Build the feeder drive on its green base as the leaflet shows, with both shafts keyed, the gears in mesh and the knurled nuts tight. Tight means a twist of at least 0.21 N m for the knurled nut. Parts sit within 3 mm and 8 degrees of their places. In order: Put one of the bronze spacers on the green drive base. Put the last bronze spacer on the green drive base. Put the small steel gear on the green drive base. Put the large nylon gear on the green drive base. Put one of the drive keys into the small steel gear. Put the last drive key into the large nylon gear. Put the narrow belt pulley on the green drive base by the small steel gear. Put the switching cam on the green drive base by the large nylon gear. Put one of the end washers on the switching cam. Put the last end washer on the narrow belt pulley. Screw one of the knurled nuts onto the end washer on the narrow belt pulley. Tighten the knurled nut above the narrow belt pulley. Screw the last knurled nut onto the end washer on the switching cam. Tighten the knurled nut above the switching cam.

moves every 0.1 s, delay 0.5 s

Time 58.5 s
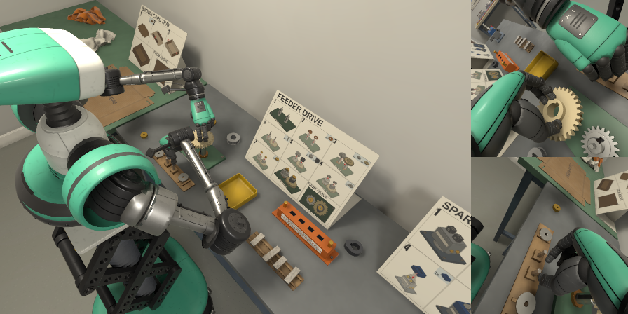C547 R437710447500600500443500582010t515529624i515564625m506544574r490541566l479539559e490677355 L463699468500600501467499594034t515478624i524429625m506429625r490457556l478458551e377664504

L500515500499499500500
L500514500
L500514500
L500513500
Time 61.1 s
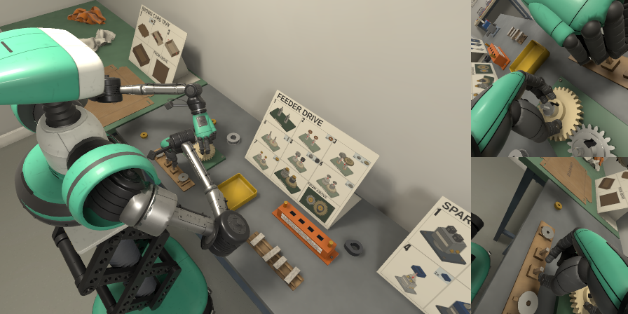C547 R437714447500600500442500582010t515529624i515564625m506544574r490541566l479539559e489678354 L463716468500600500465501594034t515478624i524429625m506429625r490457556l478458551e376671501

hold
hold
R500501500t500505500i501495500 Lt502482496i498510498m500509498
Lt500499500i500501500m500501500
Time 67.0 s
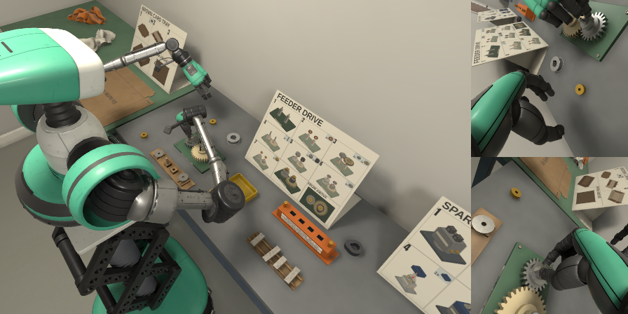C547 R450708479509599511443496582000t517537624i517555625m506545563r490543556l478542551e487676377 L461694528532591528449492585051t515487624i524420625m506420626r490460566l479461560e360658509

Rt501500500i500501500
Rt500499500
R500499500t500499500i500501500
Rt500498500i500502500
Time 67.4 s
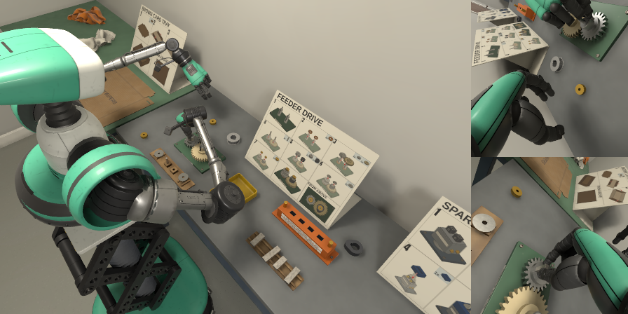C547 R450709479509599511443496582000t516537624i517555625m506545563r490543556l478542551e487676377 L461694528532591528449492585051t515487624i524420625m506420626r490460566l479461560e360658509

R500498500t501497500i500503500
R500490500t500494500i499507500m500498503r500499502l501498502
R498482498t499496500m500499504r500498506l500499503
R491477489498500501500m500499507r500499505l500498505e507491500
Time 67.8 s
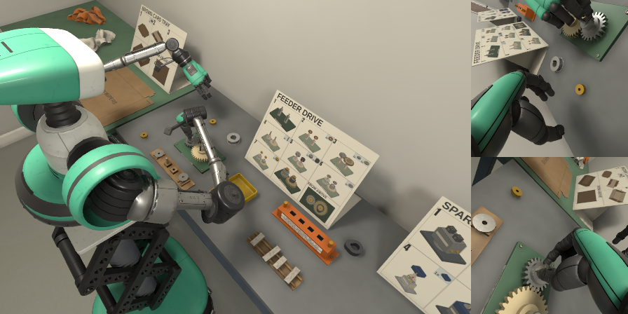C547 R450709479509599511443496582000t516536624i517557626m506545563r490543556l478542551e487676377 L461694528532591528449492585051t515487624i524420625m506420626r490460566l479461560e360658509

R482477477496500502500t499499500i499501500m500500505r500499503l500499504
R472489465495500504500r500500502
R466503457494499505500m500500502r500500502l500500502
R467515458494499505500m500500502r500500502
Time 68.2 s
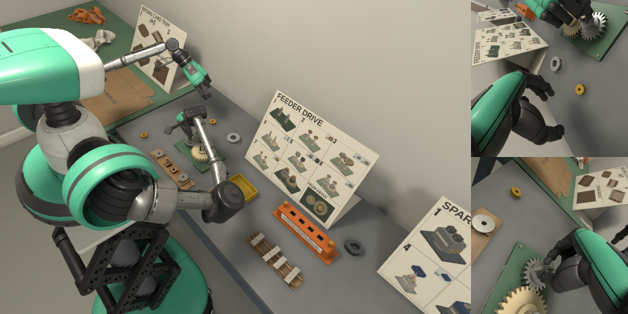C547 R450708479509599511443496582005t517532624i517560626m506544564r490542557l478541552e487675377 L461694528532591528449492585051t515487624i524420625m506420626r490460566l479461560e360658509

R472520465495499504500m500500502r500500502l501500502
R482522479m500500502r500500502
R492520491498500501500m500500502
R498512498r500499501
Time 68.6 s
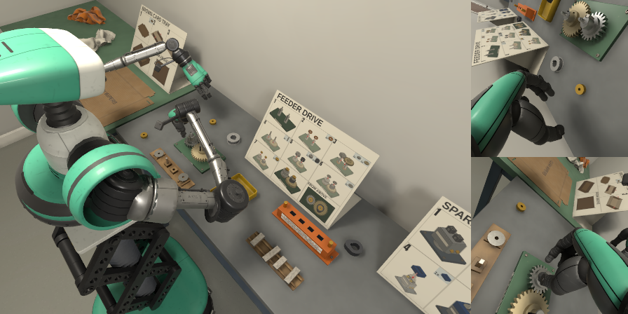C547 R443700470506600507443497582009t515529624i515564626m506543570r490541562l478540557e489674375 L461694528532591528449492585051t515487624i524420625m506420626r490460566l479461560e360658509

R500504500
R500500500
hold
R500501500
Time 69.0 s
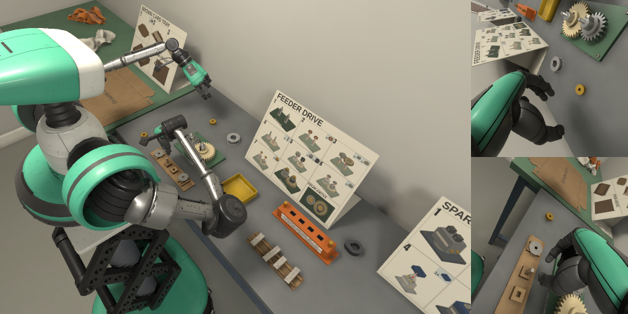C547 R431707456501600501443499582009t515529624i515564626m507543572r490541565l479540559e488679367 L461694528532591528449492585051t515487624i524420625m506420626r490460566l479461560e360658509

R500506500
R500512500500499500500
R500514500
R500513499
R500509499
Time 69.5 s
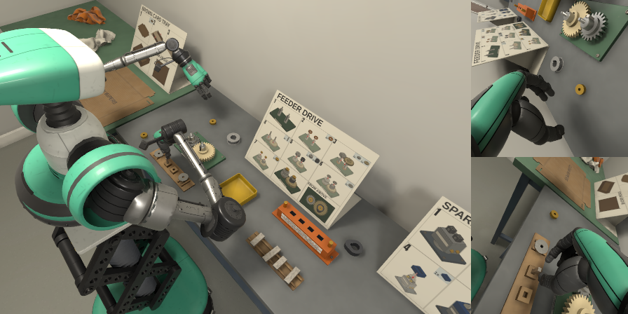C547 R430711455500600500443500582009t515529624i515564626m507543574r490540566l479540559e487680366 L461694528532591528449492585051t515487624i524420625m506420626r490460566l479461560e360658509

hold
hold
hold
hold
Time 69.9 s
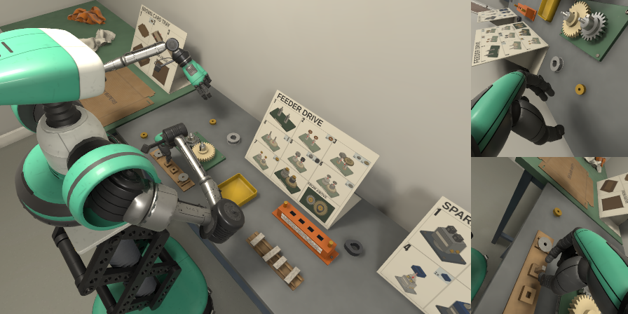C547 R430715455500600500442500581009t515529624i515564626m507543574r490540566l479540559e486681365 L461694528532591528449492585051t515487624i524420625m506420626r490460566l479461560e360658509

hold
R500498501
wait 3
R500501500t500505500i501494500
hold
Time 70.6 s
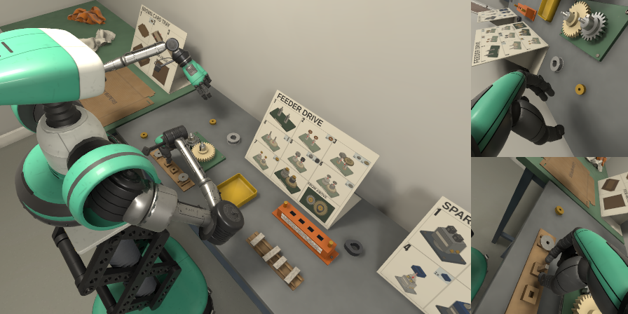C547 R430717455500600500442500581009t515529624i515564626m507543574r490540566l479540559e486681364 L461694528532591528449492585051t515487624i524420625m506420626r490460566l479461560e360658509

Rt500505500i501494500
Rt499505500i500494500
Rt499505500i500494500
Rt500503500i501494499
Rt501504499i501494498
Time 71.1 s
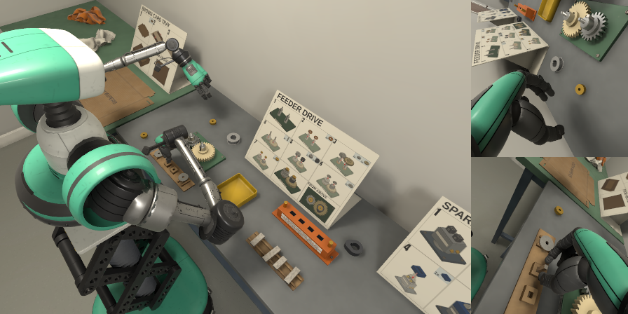C547 R431717455500600500442500581005t515532625i516561626m507543574r490540566l479540559e486681365 L461694528532591528449492585051t515487624i524420625m506420626r490460566l479461560e360658509

Rt501509496i501491496m500500498r500501498l500500498
Rt502513495i502489495m500500497r500500497
Rm500500497r500500497l501500497
Rt501512496i502488496m500500497r500500497
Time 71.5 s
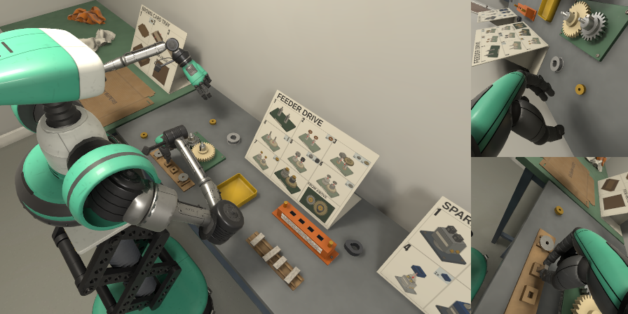C547 R430717455500600500442500581000t515536625i516556627m507543574r490540566l479540559e486681365 L461694528532591528449492585051t515487624i524420625m506420626r490460566l479461560e360658509

Rm500500497r500500497l501500498
R500499500m500500497r500500497l500500498
R500497500
R500494500m500500497r499500497l500500498
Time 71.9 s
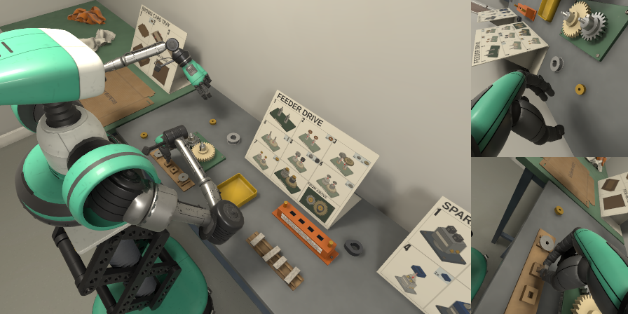C547 R431717455500600500442500581000t515537624i516555625m507543571r490540563l479540557e486681365 L461694528532591528449492585051t515487624i524420625m506420626r490460566l479461560e360658509

R500491499
R500489499m500500497r500501498l500501498
R501486500
R505479502501499500500
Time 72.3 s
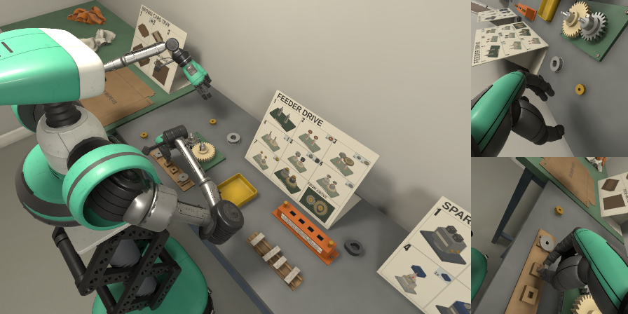C547 R431717455500600500442500581000t515537624i516555626m507543568r491540560l479540554e486681365 L461694528532591528449492585051t515487624i524420625m506420626r490460566l479461560e360658509

R514474503501499498500m500501499r499501499l500501499
R531478507502498496500
R546484511504497495500 L500500500
R550488512504497495500m500501499r500502499
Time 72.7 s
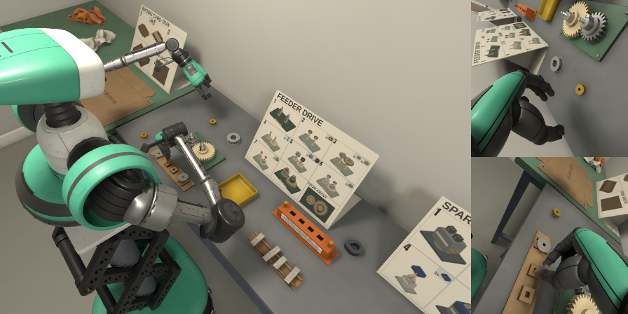C547 R431713455500600500442500582000t515537624i516555626m507544565r490540557l479540552e486681365 L461694528532591528449492585051t515487624i524420625m506420626r490460566l479461560e360658509

R546490511504498495500
R534492509503498496500
R522495506502499497500
R511497503
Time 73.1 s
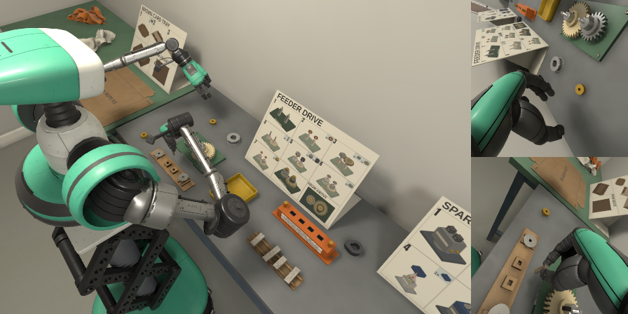C547 R440704458504600503440500580000t515537624i516555626m507544563r490541556l478542551e490676366 L461694528532591528449492585051t515487624i524420625m506420626r490460566l479461560e360658509

hold
hold
hold
hold
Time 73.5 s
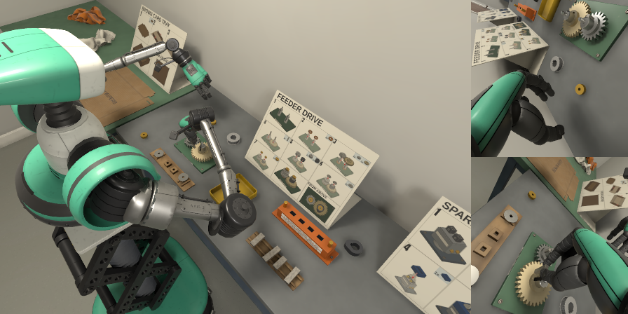C547 R457700462510599508437500578000t515537624i516555626m507545563r490543556l478542551e494671364 L461694528532591528449492585051t515487624i524420625m506420626r490460566l479461560e360658509

hold
hold
R500501499
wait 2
R499499500
R500500500500499500500
R502504501501499502500
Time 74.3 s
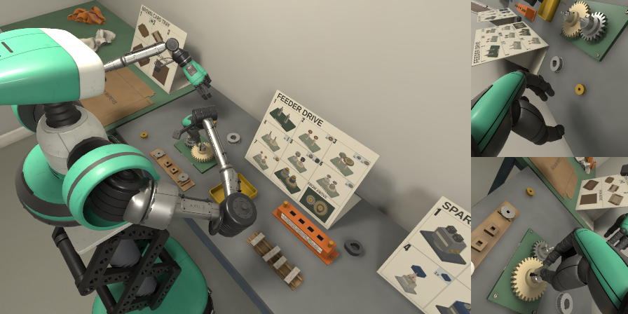C547 R459699462511599509437500578000t515537624i516555626m507545563r490543556l478542551e494670363 L461694528532591528449492585051t515487624i524420625m506420626r490460566l479461560e360658509

R504508502503499503500
R504508502503498503500
R503506502
R502503502501500501500
R501502502
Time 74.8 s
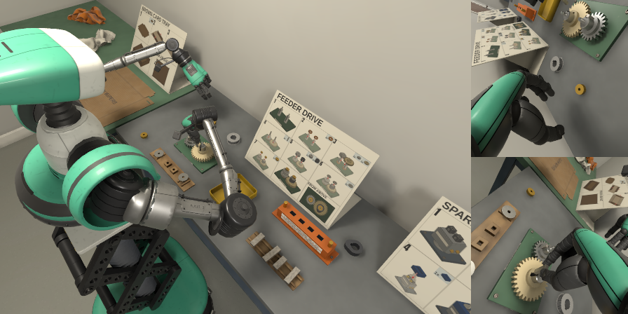C547 R459700462510599509437499577000t515537624i516555626m507545563r490543556l478542551e494670363 L461694528532591528449492585051t515487624i524420625m506420626r490460566l479461560e360658509

hold
R500500502500501500500
R500499502
R500499502
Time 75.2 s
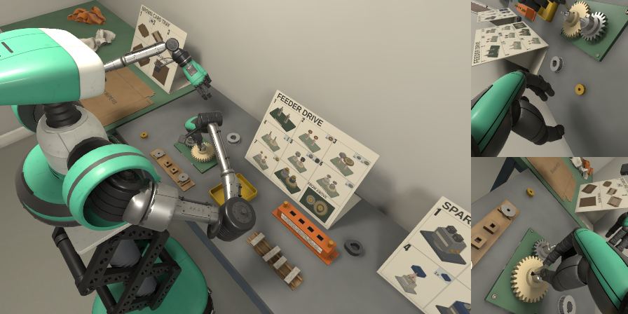C547 R461703463507599512436495576000t515537624i516555626m507545563r490543556l478542551e493672361 L461694528532591528449492585051t515487624i524420625m506420626r490460566l479461560e360658509

R500500501500501500500t502511497
R501501501500503500500
R501501500501504500500
R502502500501503500500
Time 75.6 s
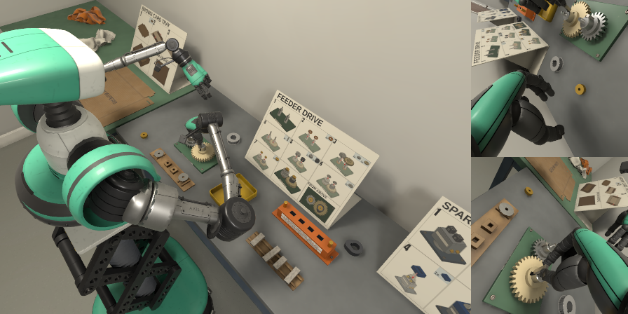C547 R461703464506599513437494577000t515537624i516555626m507545563r490543556l478542551e493672362 L461694528532591528449492585051t515487624i524420625m506420626r490460566l479461560e360658509

R501504500500502501500
R501506500
R500506500
R500506500
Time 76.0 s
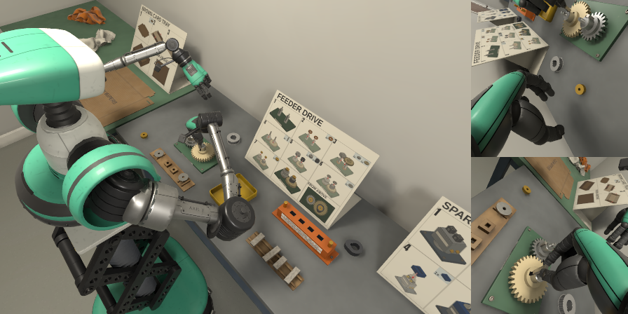C547 R461703465507599512439494579000t515537624i516555626m507545563r490543556l478542551e493672362 L461694528532591528449492585051t515487624i524420625m506420626r490460566l479461560e360658509

R500505500
R500504500
R499505500
R499505500
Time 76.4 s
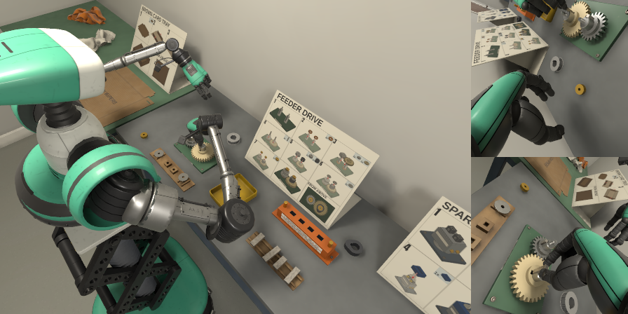C547 R462705465506599513441494580000t515537624i516555626m507545563r490543556l478542551e492673361 L461694528532591528449492585051t515487624i524420625m506420626r490460566l479461560e360658509

R500503500
R500501500
hold
hold
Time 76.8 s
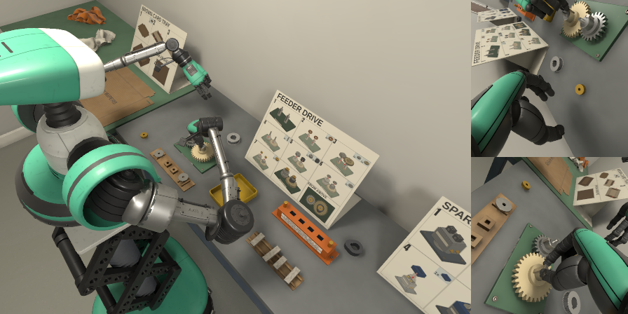C547 R462708465506599513441494580000t515537624i516554626m507545563r490543556l478542551e492674361 L461694528532591528449492585051t515487624i524420625m506420626r490460566l479461560e360658509

Rt501506498i501494498 Lt500505500i500495500m500494500
R500499500t501500500i500499500 L500500499t500507500i500493500m500493500
Rt500499500i500501500 L504501495499498500500
Rt500499500i500501500 L509504491496495501500
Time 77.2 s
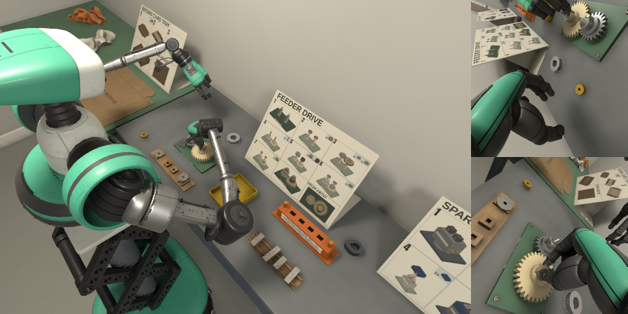C547 R462709465506599513441494580000t515536624i516554626m507545563r490543556l478542551e492674360 L461694528532591528449492585051t515487624i524420625m506420626r490460566l479461560e360658509

Rt500498500i500502500 L515507483493491502500
R500498500t500498500i500503500 L521509477491487503500
R500491500t500493499i499508499m500498503r500498504l500499503 L528512469489483504500e517506496
R501483499501501500500t500496500m500499504r500499504 L532515464487480505500e522507495
R509475498502504499500m500499507r500498507l501498506 L534516462487478505500
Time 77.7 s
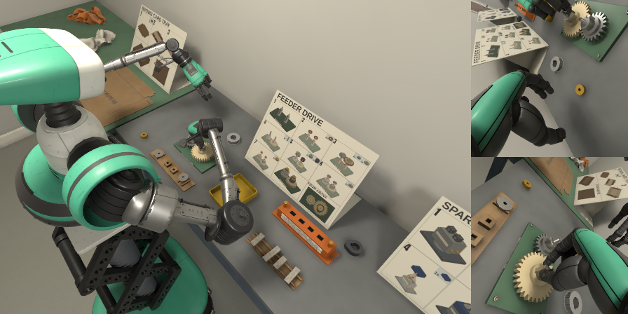C547 R462709465506599513441494580001t515535625i516555626m507545563r490543556l478542551e492674360 L462694527531591528448492585064t515492624i524414626m506414626r490460566l479461560e360658509

R520471495504508498500 L535516462488477506500
R536477491507514498500r500500503l500500503 L536515462489477507500
R548488488510518498500m499500502r500500502l500500502e504491462 L534516463490478507500
R554494486512520498500m499500502r500500502 L528520469492482506500
